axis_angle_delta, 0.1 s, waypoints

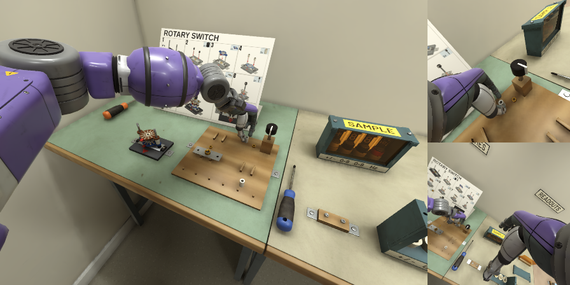R 415 -64 424, 0 0 -100, 100 0 0, 96, tips 15 -12 123, 21 106 124, 4 106 125, -13 107 122. L 625 126 26, -6 -16 -99, -94 35 0, 9, tips 15 -30 124, 16 -64 125, 6 -43 75, -10 -40 66. Base. Head 25 42. Camera 181 35 393, 67 31 -67, 42 -91 0

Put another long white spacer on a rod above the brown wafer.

right position: 0.0 0.0 0.1; rotation: 0.49 -0.62 -0.61 0.1
left position: 0.0 -0.1 -0.3; rotation: -0.54 0.84 -0.05 0.4; gripper: 0.9; thumb: 0.0 0.0 0.0; index: 0.0 0.0 0.0; middle: 0.0 0.0 0.0; ring: 0.0 0.0 0.0
base: 0.0 0.0 0.0
head: 0.1 -0.4
